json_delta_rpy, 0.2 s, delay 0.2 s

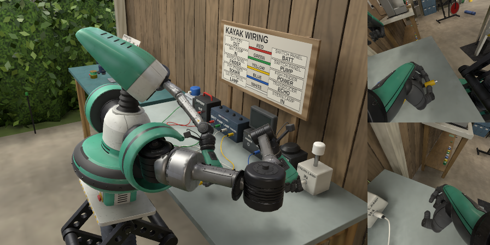R 516 -280 121, 38 19 -90, -1 -98 -20, 13, tips 17 27 106, 18 67 108, 6 43 74, -10 40 66, -21 39 59. L 311 -38 44, -37 -2 -93, -8 100 1, 2, tips 18 -34 106, 19 -57 107, 7 -44 63, -10 -41 57, -21 -41 52. Base. Camera -255 -940 805, 43 80 -42, 88 -48 -1

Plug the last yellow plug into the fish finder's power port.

{"left": {"position": {"x": 21.4, "y": 13.9, "z": 4.9}, "rotation": {"roll": 0.6, "pitch": -0.6, "yaw": -13.7}, "grip": 0.00, "thumb": {"thumb_x": 1.3, "thumb_y": -5.1, "thumb_z": -2.1}, "index": {"index_x": 1.6, "index_y": 5.0, "index_z": -3.2}}}
